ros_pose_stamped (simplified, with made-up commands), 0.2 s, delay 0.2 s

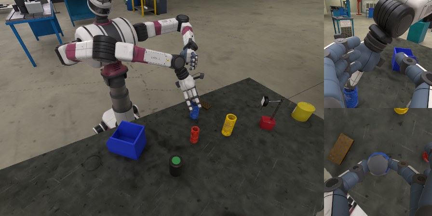R 620 163 155, 40 29 -87, 59 -81 0, 24, tips 0 -21 144, 23 78 145, 0 20 146, -23 85 142. L 499 194 304, 53 -85 4, -85 -53 0, 56, tips 0 38 145, 23 -36 146, 0 -36 146, -23 -36 146. Camera 1036 -451 728, -56 49 -66, 68 73 -3
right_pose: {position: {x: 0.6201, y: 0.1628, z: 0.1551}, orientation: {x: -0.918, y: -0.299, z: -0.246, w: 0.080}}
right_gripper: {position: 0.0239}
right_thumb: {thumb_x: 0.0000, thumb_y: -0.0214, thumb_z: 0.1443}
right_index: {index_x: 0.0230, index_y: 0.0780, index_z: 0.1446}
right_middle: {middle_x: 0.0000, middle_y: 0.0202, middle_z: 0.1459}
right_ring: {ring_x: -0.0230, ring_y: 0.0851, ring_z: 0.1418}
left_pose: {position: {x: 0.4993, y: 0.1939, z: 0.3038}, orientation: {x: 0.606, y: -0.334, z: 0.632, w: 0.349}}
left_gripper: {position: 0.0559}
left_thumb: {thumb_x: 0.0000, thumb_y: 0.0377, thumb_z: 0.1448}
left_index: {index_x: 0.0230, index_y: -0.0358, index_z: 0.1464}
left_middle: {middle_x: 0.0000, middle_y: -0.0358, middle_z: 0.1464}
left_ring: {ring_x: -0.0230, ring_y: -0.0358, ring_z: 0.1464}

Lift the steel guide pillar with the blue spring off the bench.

right_pose: {position: {x: 0.6178, y: 0.1614, z: 0.1791}, orientation: {x: -0.918, y: -0.299, z: -0.247, w: 0.080}}
right_gripper: {position: 0.0093}
right_thumb: {thumb_x: 0.0000, thumb_y: 0.0082, thumb_z: 0.1301}
right_index: {index_x: 0.0230, index_y: 0.0779, index_z: 0.1445}
right_middle: {middle_x: 0.0000, middle_y: -0.0221, middle_z: 0.1206}
right_ring: {ring_x: -0.0230, ring_y: 0.0772, ring_z: 0.1455}
left_pose: {position: {x: 0.4984, y: 0.1935, z: 0.3043}, orientation: {x: 0.606, y: -0.334, z: 0.632, w: 0.349}}
left_gripper: {position: 0.0563}
left_thumb: {thumb_x: 0.0000, thumb_y: 0.0379, thumb_z: 0.1449}
left_index: {index_x: 0.0230, index_y: -0.0362, index_z: 0.1464}
left_middle: {middle_x: 0.0000, middle_y: -0.0362, middle_z: 0.1464}
left_ring: {ring_x: -0.0230, ring_y: -0.0362, ring_z: 0.1464}
